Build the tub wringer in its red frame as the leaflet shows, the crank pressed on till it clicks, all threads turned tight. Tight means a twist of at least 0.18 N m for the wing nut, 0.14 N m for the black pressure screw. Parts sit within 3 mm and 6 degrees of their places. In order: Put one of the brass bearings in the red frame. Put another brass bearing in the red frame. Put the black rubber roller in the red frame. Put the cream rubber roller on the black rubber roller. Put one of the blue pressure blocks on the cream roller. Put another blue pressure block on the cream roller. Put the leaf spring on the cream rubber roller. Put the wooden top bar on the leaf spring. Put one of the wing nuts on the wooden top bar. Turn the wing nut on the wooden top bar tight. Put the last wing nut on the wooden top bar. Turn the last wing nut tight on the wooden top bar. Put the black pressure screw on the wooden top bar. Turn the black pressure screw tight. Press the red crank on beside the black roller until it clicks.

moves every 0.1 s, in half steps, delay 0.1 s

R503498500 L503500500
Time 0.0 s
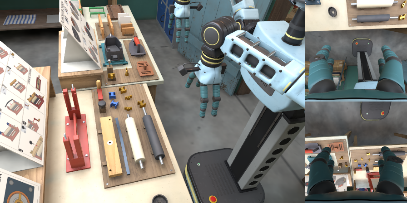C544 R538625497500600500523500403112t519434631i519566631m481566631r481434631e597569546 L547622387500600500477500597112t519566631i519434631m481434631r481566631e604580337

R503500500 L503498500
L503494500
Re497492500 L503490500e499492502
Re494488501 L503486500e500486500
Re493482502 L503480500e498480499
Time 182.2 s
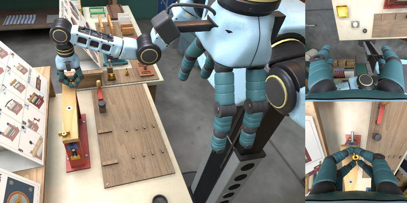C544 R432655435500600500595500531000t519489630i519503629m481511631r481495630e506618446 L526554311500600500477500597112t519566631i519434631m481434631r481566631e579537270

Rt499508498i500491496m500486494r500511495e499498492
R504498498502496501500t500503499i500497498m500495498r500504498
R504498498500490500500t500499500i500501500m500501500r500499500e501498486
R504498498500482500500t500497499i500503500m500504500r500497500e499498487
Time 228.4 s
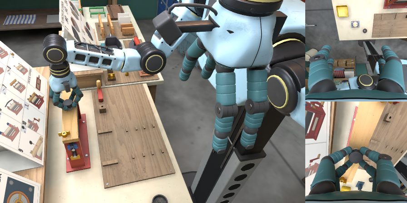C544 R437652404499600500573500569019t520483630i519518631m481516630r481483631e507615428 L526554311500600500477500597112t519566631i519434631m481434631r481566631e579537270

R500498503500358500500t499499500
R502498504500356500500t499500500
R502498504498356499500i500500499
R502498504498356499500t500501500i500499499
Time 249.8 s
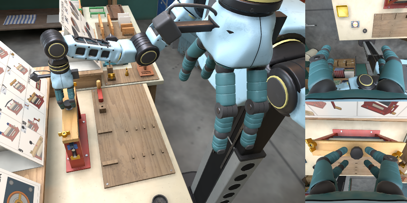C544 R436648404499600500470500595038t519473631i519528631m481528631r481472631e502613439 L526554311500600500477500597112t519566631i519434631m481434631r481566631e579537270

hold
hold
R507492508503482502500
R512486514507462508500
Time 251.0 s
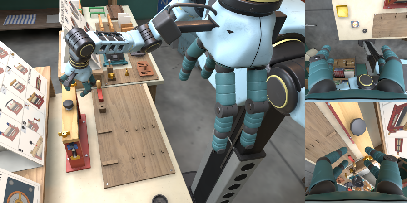C544 R444647420475594522404474502038t519473631i519528631m481528631r481472631e505614465 L526554311500600500477500597112t519566631i519434631m481434631r481566631e579537270

R522524561556394491500
R521526560558398488500
R521528560563400485500
R522528558566404481500
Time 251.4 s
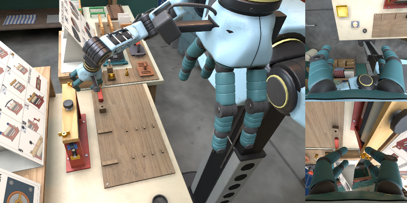C544 R447651431462586534423491437038t519473631i519528631m481528631r481472631e506608479 L526554311500600500477500597112t519566631i519434631m481434631r481566631e579537270

R520530557571406478500
R520530557573410475500
R517532557577414472500
R517532557579416471500
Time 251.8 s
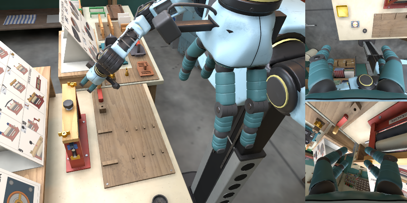C544 R450656440452576544463528411038t519473631i519528631m481528631r481472631e506604485 L526554311500600500477500597112t519566631i519434631m481434631r481566631e579537270

R517532555583420469500
R517534555585424466500
R517536555589430464500
R514538555593434462500
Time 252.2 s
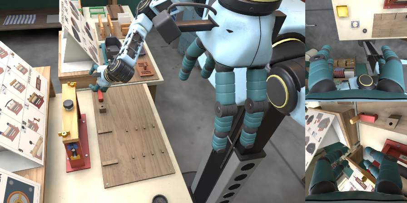C544 R452662451440560554519576438038t519473631i519528631m481528631r481472631e505600489 L526554311500600500477500597112t519566631i519434631m481434631r481566631e579536270

R512538554594438460500
R512538554595444458500
R511540553598448455500e485504479
R511542553600454455500
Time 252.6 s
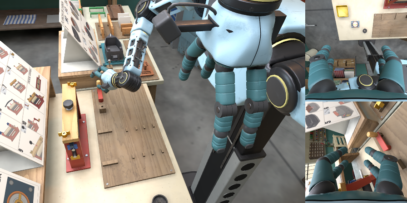C544 R454669461433542561553585500038t519473631i519528631m481528631r481472631e504600487 L526554311500600500477500597112t519566631i519434631m481434631r481566631e579536270

R508542550602458453500
R506544549603464451500
R501546546603470451500
R499548542600476452500
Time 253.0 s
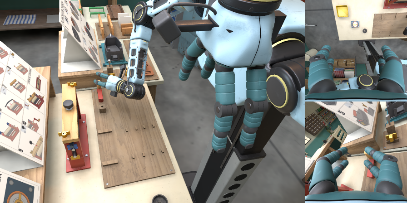C544 R455676468428525564566554553038t519473631i519528631m481528631r481472631e502603483 L526554311500600500477500597112t519566631i519434631m481434631r481566631e579536270

R496542532585482458500
R496532522566488467500
R496518512537494480500
R501508506517498490500
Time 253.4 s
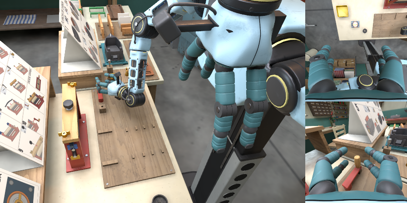C544 R454683474425509565566502575038t519473631i519528631m481528631r481472631e503610472 L526554311500600500477500597112t519566631i519434631m481434631r481566631e579536270

hold
hold
R502500501
hold
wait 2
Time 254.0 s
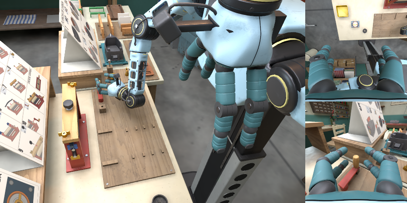C544 R454683474425509565566500575038t519473631i519528631m481528631r481472631e503610472 L526554311500600500477500597112t519566631i519434631m481434631r481566631e579536270

R496508505
R491516508498502499500
R485528514
R483536517497502500500
R484540515
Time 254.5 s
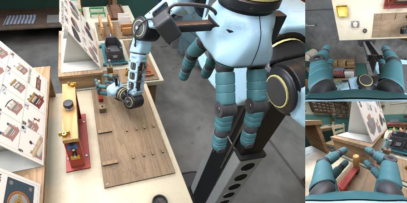C544 R452686476426510566566500575038t519473631i519528631m481528631r481472631e504612469 L526554311500600500477500597112t519566631i519434631m481434631r481566631e579536270

R486538512
R491530508498500499500
R495520506
R499512504
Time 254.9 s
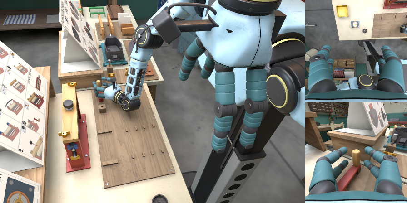C544 R449692478426510566567501575038t519473631i519528631m481528631r481472631e507616464 L526554311500600500477500597112t519566631i519434631m481434631r481566631e579536270

hold
hold
hold
hold
hold
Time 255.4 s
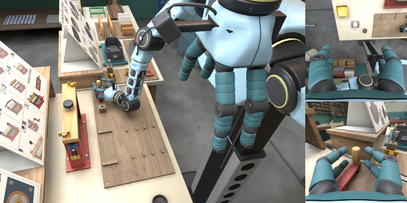C544 R449694478426511566567501575038t519473631i519528631m481528631r481472631e508617463 L526554311500600500477500597112t519566631i519434631m481434631r481566631e579536270

hold
R500500500
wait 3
Rt500505500i500495500m500496500r500505500
hold
Rt500505500m500496500
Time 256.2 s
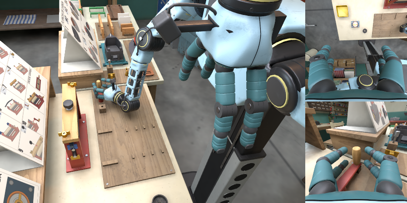C544 R449694478426511566567501575034t519475631i519526631m481526631r481474631e508617463 L526554311500600500477500597112t519566631i519434631m481434631r481566631e579536270

Rt500505500i500495500m500496500r500504500
Rt500505500i500496500m500496500r500504500
Rt500505500i500496500m500496500r500504500
Rt500505500i500496500m500496500r500504500
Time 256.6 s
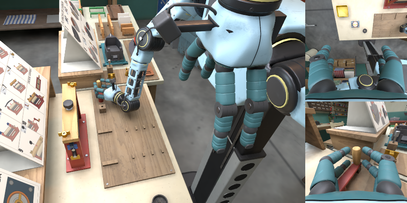C544 R449694478426511566567501575024t519481631i519521631m481522631r481478631e508617463 L526554311500600500477500597112t519566631i519434631m481434631r481566631e579536270

Rt500505500i500496500m500496500r500504500
Rt500505500i500496500m500496500r500504500
Rt500499500i500498500m500496500r500504500
Rt500499500i500501500m500501500r500504500
Rm500501500r500504500
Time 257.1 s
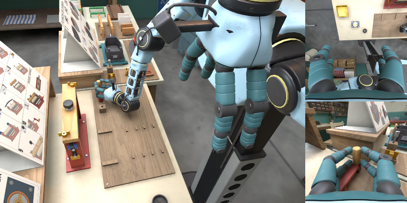C544 R449694478426510566567501575016t519485632i519518631m481518631r481484631e508617463 L526554311500600500477500597112t519566631i519434631m481434631r481566631e579536270

Rt500502500i500498500m500498500r500501500
Rt500508498i500489497m500489497r500509497
Rt500513495i500480493m500481493r500516493
Rt500515492i500477489m500477489r500522489
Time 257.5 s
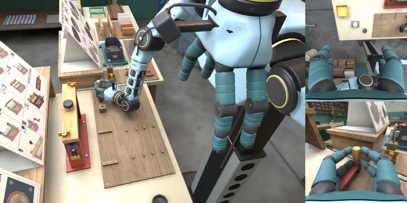C544 R449694478426511566567501575015t519486631i519517631m481517631r481486631e508617463 L526554311500600500477500597112t519566631i519434631m481434631r481566631e579536270

R502498501t500515493m500478490
R502492501r500520490
R502484501t500513494i500478490
R500474500494500498500
